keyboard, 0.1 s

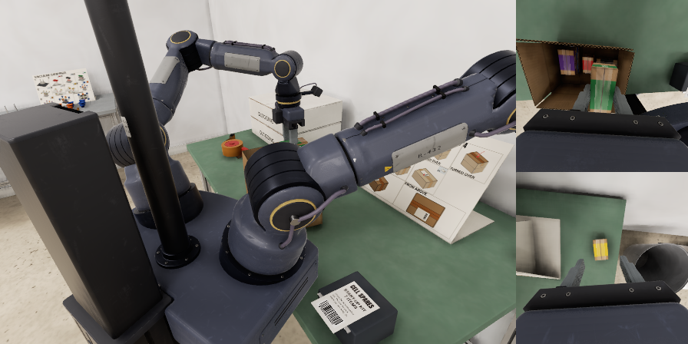R 635 494 549, 19 97 13, 58 0 -82, 66. L 64 355 800, 0 100 0, 26 0 -96, 39. Base. Camera 621, -4 48 88, 100 9 0

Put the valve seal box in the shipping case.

L> x9 B 0 -2 0.2
